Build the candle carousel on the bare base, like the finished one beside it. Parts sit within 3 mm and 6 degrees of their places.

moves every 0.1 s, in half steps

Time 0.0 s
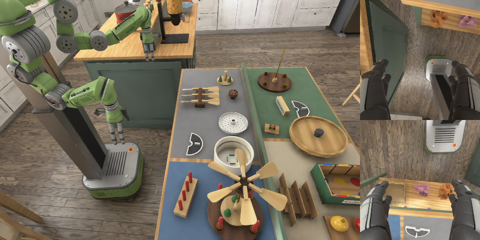C546 R413678410500600500497500600126t518426647i518574647m482574647r482426647e344641434 L434664569500600500503500400126t518574647i518426647m482426647r482574647e365623542

R498500500 L498498500t500499500i500501500m500501500r500499500
R512500500500496502500 L506500493499502496500t500494500i500506500m500506500r500494500
R536502503499488504500 L518500481498506489500t500488500i500512500m500512500r500488500
R564506505496478507500 L535502470495508483500t500489500i500511500m500511500r500489500
R587508505496470509500 L549504459493512476500t500491500i500511500m500511500r500489500
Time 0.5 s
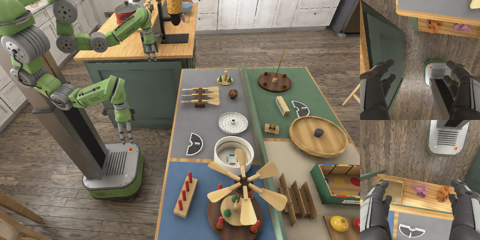C546 R423679411495600498485501599126t518426647i518574647m482574647r482426647e352640431 L440665564510600497499497400107t518562647i518438647m482438647r482562647e365625541

R598506508496466509500 L557504452491514472500t500494500i500511500m500511500r500489500
R602506509496464509500 L559504451491514472500t500495500i500511500m500511500r500489500
R602506509496464509500 L559504451490514469500t500495500i500511500m500511500r500489500
R602508511494464509500 L557504452490516469500t500493500i500511500m500511500r500489500
R600506510494464509500 L555502452492516470500t500492500i500511500m500511500r500489500
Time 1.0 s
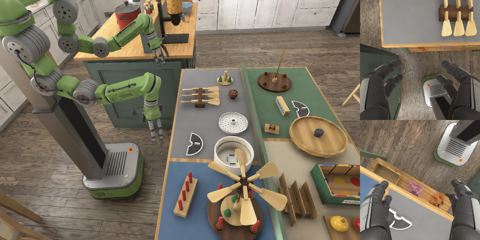C546 R451682413485598490452501588126t518426647i518574647m482574647r482426647e382634429 L458666551534593487483492402081t518552647i518455647m482455647r482545647e366632539

R594504511494464509500 L552502455491514472500t500492500i500511500m500511500r500489500
R574498515494464507500 L544504462493510476500t500492500i500512500m500512500r500488500
R551490519494464507500 L532502472493508482500t500491500i500512500m500512500r500488500
R520482524493464505500 L518500483496506489500t500491500i500512500m500512500r500488500
R492472529491464504500 L508498491498504491500t500489500i500512500m500512500r500488500
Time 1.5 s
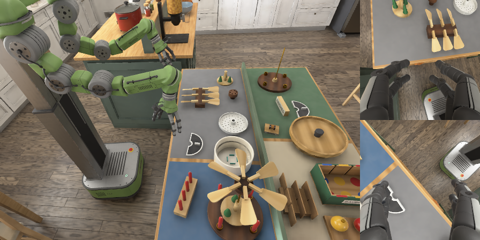C546 R466680418482596479426501567126t518426647i518574647m482574647r482426647e400625432 L468667542547585479473491404050t518538647i518472647m482472647r482528647e366636538

R471468533491464504500 L501498496t500488500i500506500m500506500r500494500
R458464536491464504500 Lt500487500i500505500m500505500r500495500
R454464537491464504500 L498498500t500497499i500503499m500503499r500497499
R454464536491464506500 Lt500491497i500516495m500516495r500484495
R454464534491466506500 Lt500496500i500501500m500501500r500499500
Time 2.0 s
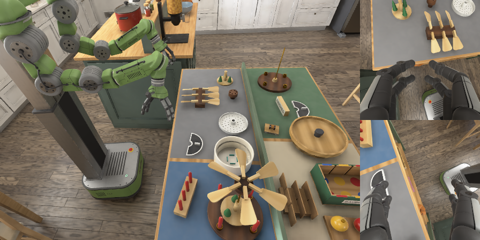C546 R455670428488593465407502537126t518426647i518574647m482574647r482426647e388623439 L468667542549585478473491404022t518523645i518485645m482485645r482515645e366637538

R455464530491466506500 Lt500495499i500506498m500506498r500494498
R455462519491464506500 Lt500488497i500512495m500512495r500488495
R454462507491464504500 Lt500500501i500495501m500495501r500505501
R453462490489466502500 Lt500503502
R454462476487466502500
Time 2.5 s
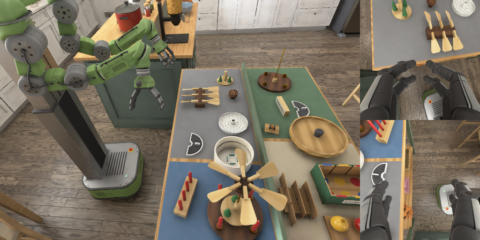C546 R443659430500589454400502504126t518426647i518574647m482574647r482426647e371620440 L468667542549585478473491404022t518520646i518482646m482482646r482518646e366637538

R454462466488466500500
R455462462490466500500
R455464458488464500500
R455464458488464500500
R455464458488466500500
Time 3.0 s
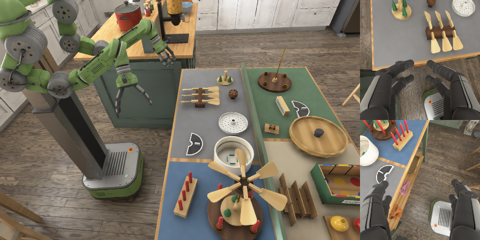C546 R432648419519584448405502469126t518426647i518574647m482574647r482426647e352625435 L469667542549585478473491404026t518521647i518480646m482480646r482520646e366637538

R455462458488468498500
R461466463490470498500
R469474471492476500500
R477484481494486501500
R488490489496492499500
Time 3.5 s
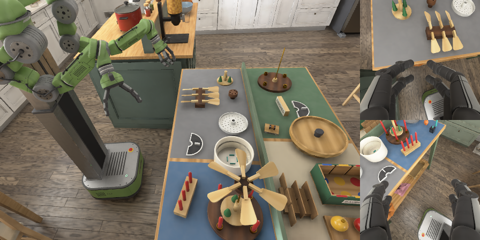C546 R424641411532579448414501448126t518426647i518574647m482574647r482426647e337627432 L468667542549585478473491404026t518521647i518479646m482479646r482521646e366637538

R493496494
R495498497498498500500
hold
hold
Re533548507
Re533548507
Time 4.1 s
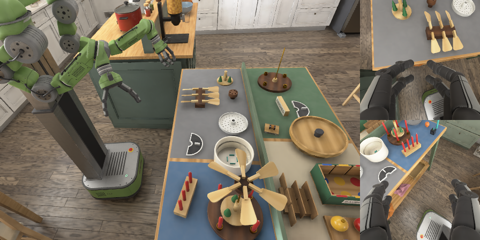C546 R424641411533579448415500447126t518426647i518574647m482574647r482426647e335627432 L468667542549585478473491404026t518521647i518479646m482479646r482521646e366637538

Re533548507
Re533548507
Re533548507
hold
R496498499 L496498499
Re531548506
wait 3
B502502495
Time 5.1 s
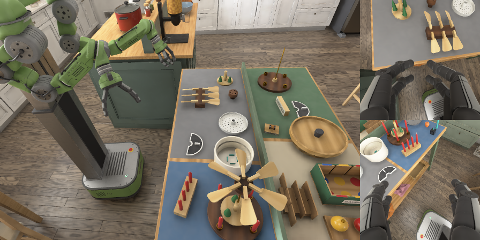C546 R423641411533579448415500447126t518426647i518574647m482574647r482426647e335627432 L468667542549585478473491404026t518521647i518479646m482479646r482521646e366637538

L498498500 B504505488
B507509480
B510513472
B513516465
B516519458
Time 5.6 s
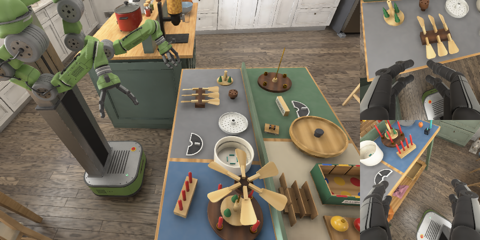C546 R421641407528579445411500454126t518426647i518574647m482574647r482426647e335627437 L477667535547585474464491407026t518521647i518479646m482479646r482521646e375637540

B518522451
B520525445
B522527439
B525528434
B527530430
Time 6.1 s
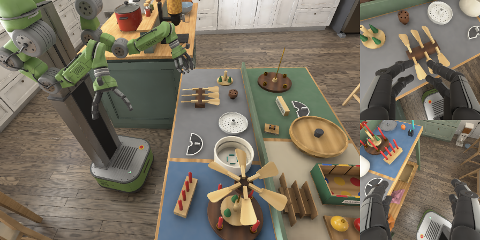C546 R414641402516579440403500475126t518426647i518574647m482574647r482426647e337627449 L497667514540585465445491417026t518521647i518479646m482479646r482521646e398637541

B528532426
B529534423
B530534421
B531535419
B531535418
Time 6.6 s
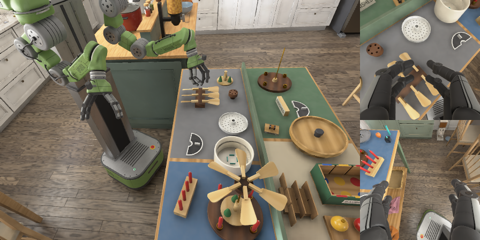C546 R404641397497579438400500504126t518426647i518574647m482574647r482426647e344627464 L516667479528585454423491437026t518521647i518479646m482479646r482521646e429637534

B531535418
B530535419
B530534422
B529533423
B528531427
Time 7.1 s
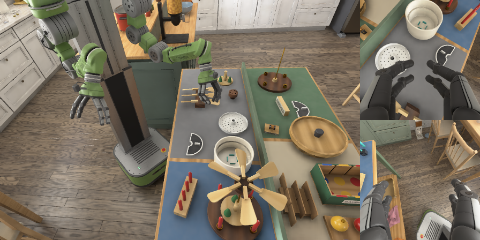C546 R392641394479579442406500535126t518426647i518574647m482574647r482426647e355627477 L523667439513585448407491463026t518521647i518479646m482479646r482521646e458637517

B526530430
B524529435
B522527439
B520524445
B518521452
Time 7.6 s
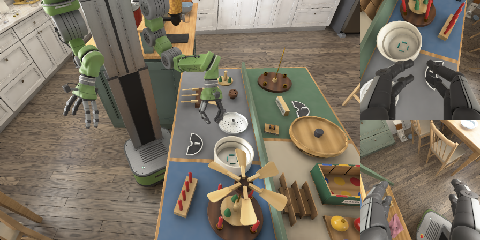C546 R382641395465579449417500556126t518426647i518574647m482574647r482426647e366627484 L520667407500585447401491487026t518521647i518479646m482479646r482521646e476637499

B515518460
B512515466
B509512473
B507509481
B504505489
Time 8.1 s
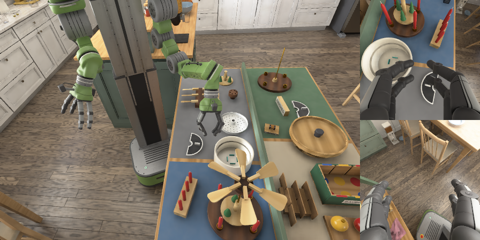C546 R377641396459579454425500566126t518426647i518574647m482574647r482426647e372627487 L516667391493585447400491499026t518521647i518479646m482479646r482521646e483637488

hold
hold
L489498485494504499500
L484502468486508499500
L479504451477510501500
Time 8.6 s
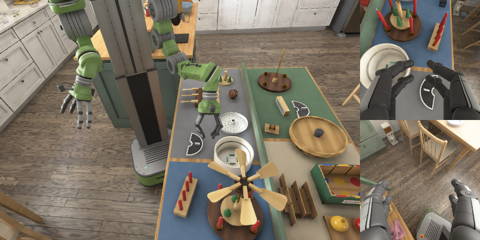C546 R376641397459579454425500566126t518426647i518574647m482574647r482426647e372627487 L514667387492582443400492503026t518521647i518479646m482479646r482521646e483638487

L474506438473512501500
L471506431469514500500
L470506428467516499500
L468504428467516499500
L467504430469514502500
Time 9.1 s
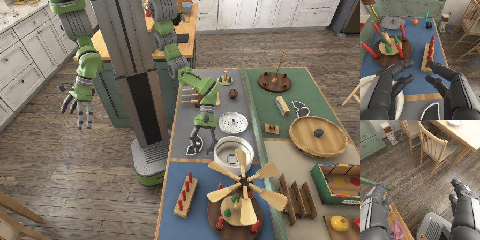C546 R377641396459579454425500566126t518426647i518574647m482574647r482426647e372627487 L506668367482564425402495518026t518521647i518479646m482479646r482521646e484641482

L469506432469514502500
L474504438471514500500
L479504451478510500500
L484502466484506501500
L489500482490504500500
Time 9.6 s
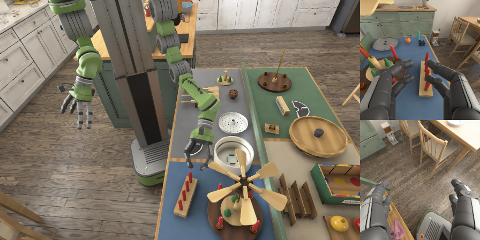C546 R377641396459579454425500566126t518426647i518574647m482574647r482426647e372627487 L500670351474547416404499529026t518521647i518479646m482479646r482521646e485643475

L494498491494502501500
L496500497496502499500
hold
L500498502
hold
hold
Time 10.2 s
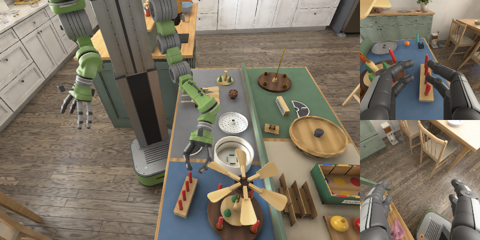C546 R377641396459579454425500566126t518426647i518574647m482574647r482426647e372627487 L499670349472544415405501531026t518521647i518479646m482479646r482521646e485643474

L484486509500500502500
L471480514
L472506515
L480540510
L489554506
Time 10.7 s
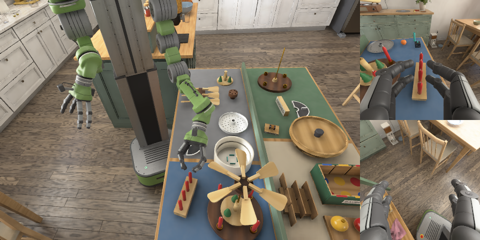C546 R376641397459579454425500566126t518426647i518574647m482574647r482426647e372627487 L493673352472544415405500531026t518521647i518479646m482479646r482521646e483645477

L498554502
L500548502
L500536502
L499524504
L499512504
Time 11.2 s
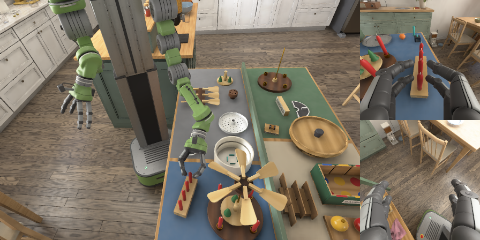C546 R377641396459579454425500566126t518426647i518574647m482574647r482426647e372627487 L493684352472544414405500531026t518521647i518479646m482479646r482521646e483647477

L499508504
hold
L500500500
hold
hold
hold
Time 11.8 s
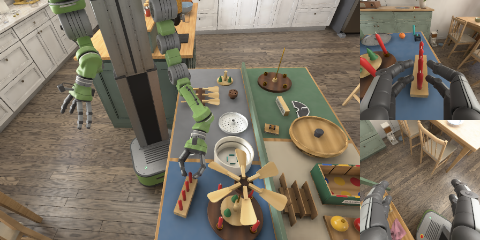C546 R377641396459579454425500566126t518426647i518574647m482574647r482426647e372627487 L493685352472544415405500531026t518521647i518479646m482479646r482521646e483647477

Lt500495500i500504501m500504501r500496501
hold
Lt500494500i500505500m500505500r500495500
Lt500495500i500506500m500506500r500494500
Lt500495500i500506500m500506500r500494500
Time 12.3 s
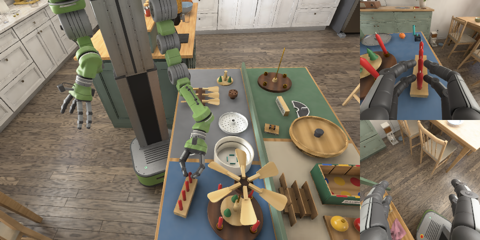C546 R376641396459579454425500566126t518426647i518574647m482574647r482426647e372627487 L493685352472544415405500531012t518514647i518486647m482485647r482515647e483647477

Lt500495500i500506500m500506500r500494500
Lt500495500i500506500m500501500r500499500
Lt500495500i500506500m500501499r500499499
Lt500495500i500506500
Lt500498498i500504497m500508497r500492497
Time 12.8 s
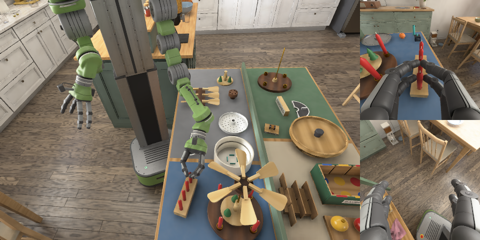C546 R377641396459579454425500566126t518426647i518574647m482574647r482426647e372627487 L493685352472544415405500531000t518507647i518493647m482487647r482513647e483647477

Lt500495497i500508495m500513495r500487495
Lt500497497i500506496m500511496r500489496
Lt500499500i500503499m500507498r500493498
Lt500499500
hold
L500488502t500498499
L500468502
L499448504
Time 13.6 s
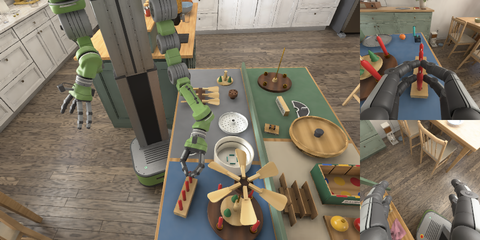C546 R377641396459579454425500566126t518426647i518574647m482574647r482426647e372627487 L493682352472544415405500531000t518507646i518494646m482487647r482513647e483646477

L499432504r500492497
L515428505500496500500
L542430513500490500500
L569448520500482500500
L589472524500476500500
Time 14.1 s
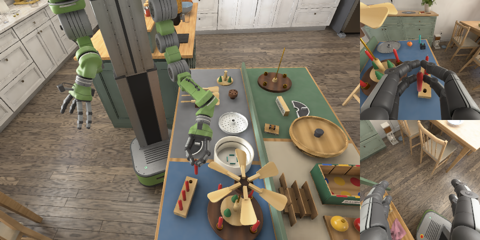C546 R376641396459579454425500566126t518426647i518574647m482574647r482426647e372627487 L502665354479544413403500523000t518507646i518494646m482487647r482513647e484644479

L598488528500472500500
L602492529500472500500
L602494529500472500500
L601494527498472500500
L601494527498472500500
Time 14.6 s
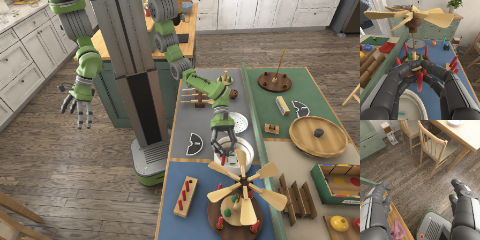C546 R377641396459579454425500566126t518426647i518574647m482574647r482426647e372627487 L530662362502544410400499498000t518507646i518494646m482487647r482513647e488643483

L601492527500470498500
L600492529500470498500
L600492529500472500500
L598492532500472500500
L596494540500470500500
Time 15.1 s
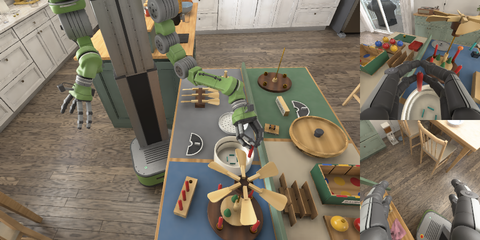C546 R377641396459579454425500566126t518426647i518574647m482574647r482426647e372627487 L559661370525544414404499472000t518507646i518494646m482487647r482513647e493641482

L592492549500470498500
L586492558500472498500
L580492567500472500500
L575494572500472500500
L573492574500472498500e507506516
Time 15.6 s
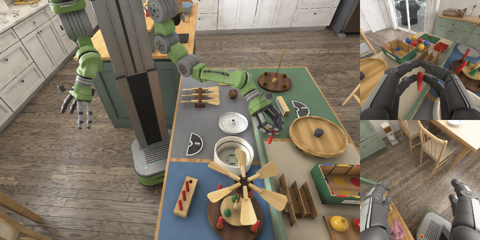C546 R377641396459579454425500566126t518426647i518574647m482574647r482426647e372627487 L584659386547544423415499447000t518507646i518494646m482487647r482513647e497641486

L572492576500472498500e509504514
L572494576500472500500e512500513
L573492574500472500500e514496509
L573492574500472500500e517494508
L572492576500472500500e519494506
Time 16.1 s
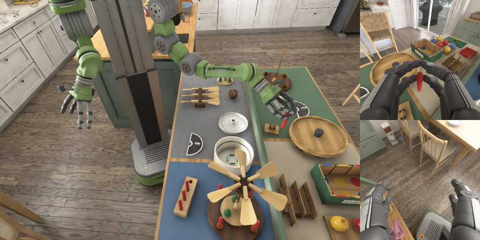C546 R377641396459579454425500566126t518426647i518574647m482574647r482426647e372627487 L605658408565544438431499427000t518507646i518494646m482487647r482513647e500640489

L572494576502472498500e522492504
L572492576502472498500e524492503
L566490579500472500500
L558492585500472500500
L549492592500472498500
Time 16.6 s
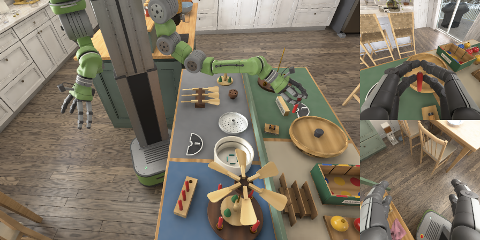C546 R377641396459579454425500566126t518426647i518574647m482574647r482426647e372627487 L624657430579544457452500412000t518507646i518494646m482487647r482513647e506639491

L540492596500472498500
L533492601500472500500
L528490602500472500500
L526492603500472500500
L524494603502474500500
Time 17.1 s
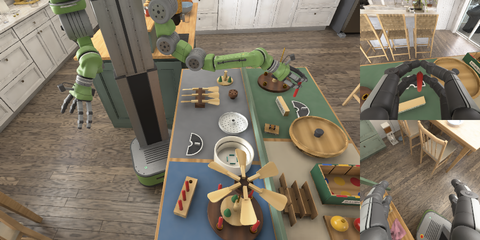C546 R377641397459579454425500566126t518426647i518574647m482574647r482426647e372627487 L634655458587544478476499403000t518507646i518494646m482487647r482513647e507639497

L524492603502474500500
L526492601500472498500
L526492601500472498500
L526494603500472500500
L526492603500472500500
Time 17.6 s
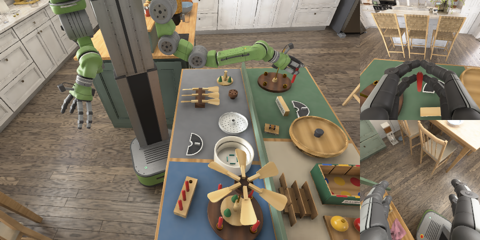C546 R377641396459579454425500566126t518426647i518574647m482574647r482426647e372627487 L642654487590544501501500400000t518507646i518494646m482487647r482513647e511637501

L526494603500474500500
L520506590500476500500
L515528568502482500500
L510548543502488500500
L502562519
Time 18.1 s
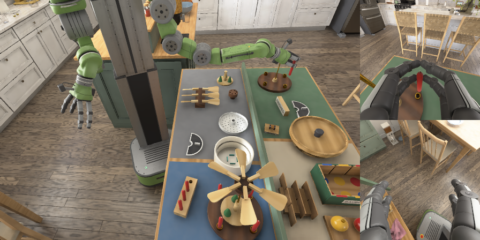C546 R377641397459579454425500566126t518426647i518574647m482574647r482426647e372627487 L648659509588544518520500402000t518507646i518494646m482487647r482513647e516637505

L497566505500498498500
L496560501
L496546499
L498526500
L498512502
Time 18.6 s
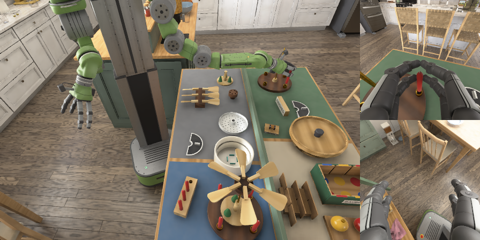C546 R377641396459579454425500566126t518426647i518574647m482574647r482426647e372627487 L648674509588543519521500402000t518507646i518494646m482487647r482513647e516640505

L498504502
L498500502
hold
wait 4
L496496499
hold
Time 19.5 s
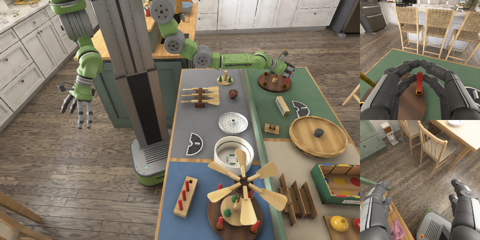C546 R377641397459579454425500566126t518426647i518574647m482574647r482426647e372627487 L648675509588544519521500402000t518507646i518494646m482487647r482513647e516640505

hold
hold
L496506501
L496514501500500502500
L496518501
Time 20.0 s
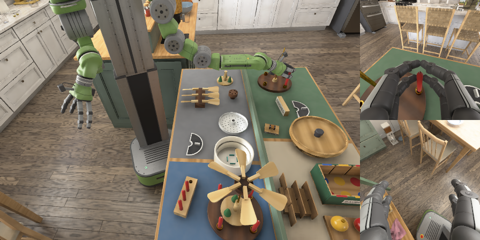C546 R377641396459579454425500566126t518426647i518574647m482574647r482426647e372627487 L648677509588544519521500402000t518507646i518494646m482487647r482513647e516640505

L498516502
L498518502
L498514502
L496512501
L498506502
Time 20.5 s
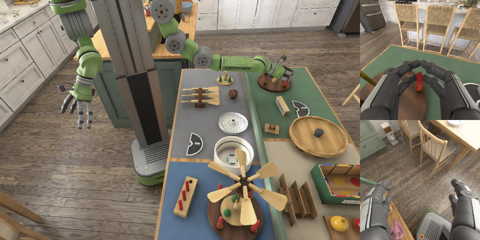C546 R377641396459579454425500566126t518426647i518574647m482574647r482426647e372627487 L647682509588544519521500402000t518507646i518494646m482487647r482513647e516641505

L498502502
L498502502
hold
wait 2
Lt500502500i500499499m500504498r500496498
Lt500509500i500491500m500497499r500503499
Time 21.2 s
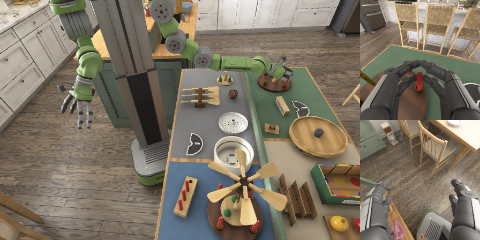C546 R377641397459579454425500566126t518426647i518574647m482574647r482426647e372627487 L647682509588544519521500402000t518508646i518494646m482487647r482513647e517641505

Lt500513501i500486501m500493500r500508500
Li500487501m500492500r500508500
Lt500506500
Lm500497500
hold
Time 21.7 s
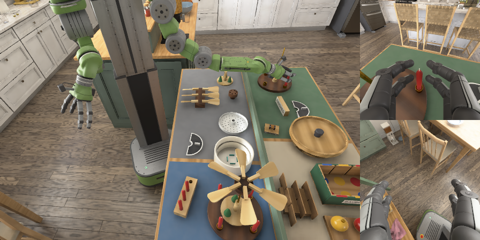C546 R377641396459579454425500566126t518426647i518574647m482574647r482426647e372627487 L647682509588544519521500402025t518521647i518479647m482479647r482521647e517641505

L496492501
L492472500
L488452498
L484436489500502500500
L479436473500506500500
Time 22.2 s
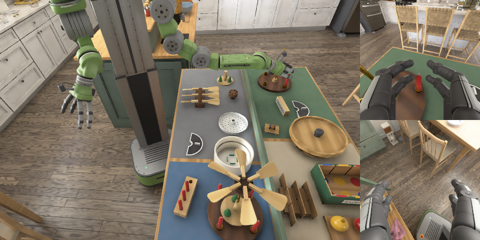C546 R377641397459579454425500566126t518426647i518574647m482574647r482426647e372627487 L645673508588545518520500402026t518521646i518479647m482479647r482521647e514641505

L475458442500514498500
L473486413500520498500
L473500403498522498500
L473502401498524498500
L472500398500524498500
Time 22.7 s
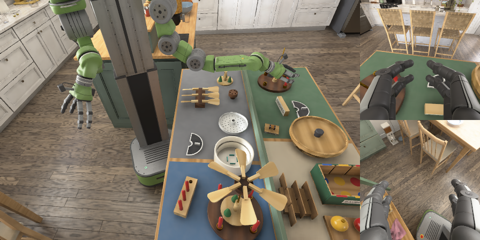C546 R377641396459579454425500566126t518426647i518574647m482574647r482426647e372627487 L639669485590543502503500400026t518521646i518479647m482479647r482521647e507642501

L471498400500524498500
L471500402498526498500
L471500400498526498500
L471498400498524498500
L471500400498524498500
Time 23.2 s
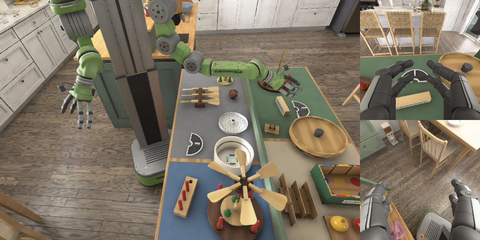C546 R377641396459579454425500566126t518426647i518574647m482574647r482426647e372627487 L632669456589542482480500402026t518521646i518479647m482479647r482521647e504643496

L471500400498524498500
L469500402500526498500
L460500404498526498500
L453500409498524500500
L444500415498524500500
